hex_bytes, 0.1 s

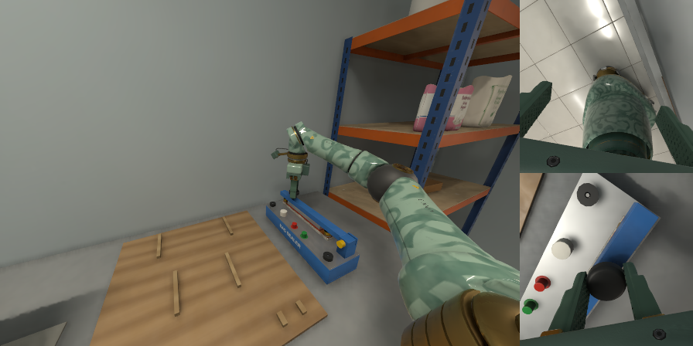R 128 292 582, -1 100 0, 34 0 94, 36. L -369 359 -223, 6 100 -5, 25 3 97, 110. Base. Head -46 20. Camera 423, 0 35 94, 100 0 0

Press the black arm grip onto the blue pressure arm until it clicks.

800800800800800800FFF800800800800800800000800800800800800
